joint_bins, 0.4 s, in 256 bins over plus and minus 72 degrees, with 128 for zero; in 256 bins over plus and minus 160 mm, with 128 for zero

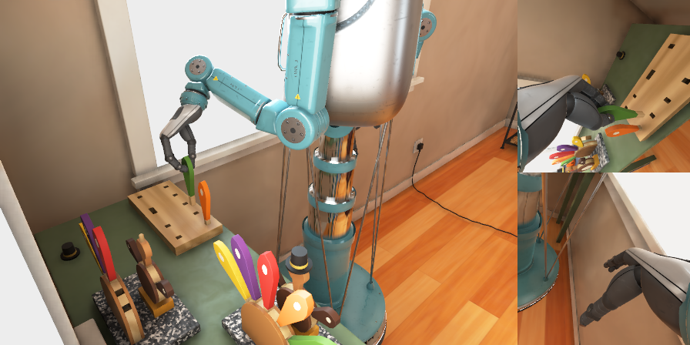R joints -52 26 -9 83 2 12 10, 21 -310 692, 0 0 -100, 96 29 0, 96, tips 15 -12 123, 21 106 124, 4 106 125. L joints -1 2 -12 116 -46 -112 45, 305 311 920, -35 22 -91, -52 -85 0, 7, tips 15 -36 124, 21 -58 125, 4 -58 126. Torso joints 432. Base. Camera -123 963 1336, 30 -81 -50, -94 -34 -2

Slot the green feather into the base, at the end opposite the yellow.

128 128 128 128 128 128 128 255 128 128 128 128 128 128 128 128 128 141 120 163 135 132 124 81 0 128 128 128 128 128 128 128 128 128 128 128 128 128
